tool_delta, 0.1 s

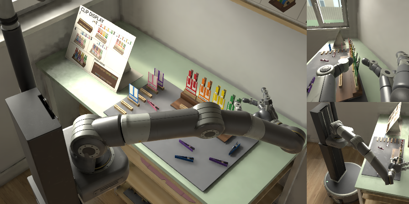R 374 1177 1213, -51 13 85, 86 8 50, 24, tips 0 -25 175, 30 112 167, 0 22 177, -30 114 165. Base. Camera 1361, 0 69 72, 100 0 0

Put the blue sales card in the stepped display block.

R511497494500499502501t500500500i500512491m500500500r500509493 B500500500
